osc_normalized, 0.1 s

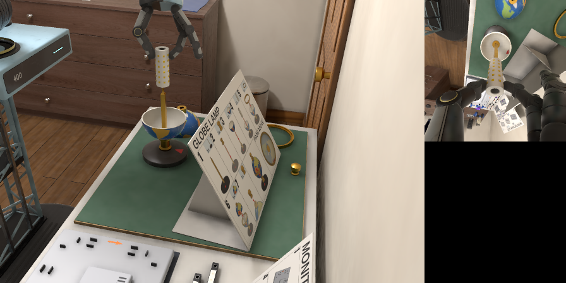R 534 67 345, 9 -34 -94, 96 27 0, 30, tips 0 -28 176, 30 99 175, 0 25 178, -30 94 176. Base. Camera 874 -937 745, -16 82 -54, 98 21 3

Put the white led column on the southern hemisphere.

[0.000, 0.000, -0.016, 0.007, -0.001, 0.000, 0.80, 0.000, 0.000, 0.000, 0.000, 0.000, 0.000, 0.000, 0.000, 0.000, 0.000, 0.000, 0.000, 0.000, 0.000, 0.000]
